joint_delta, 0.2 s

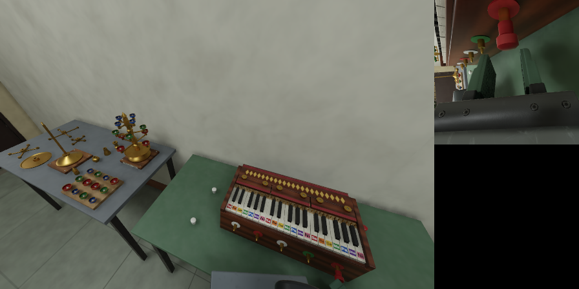R joints 104 45 137 62 65 -123, 160 -222 98, 88 23 -41, -21 -59 -78, 36. Torso joints 472. Base. Camera 25 170 792, 78 4 -62, 5 -100 0

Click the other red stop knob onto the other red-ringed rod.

R518419531461524547500 B500500500
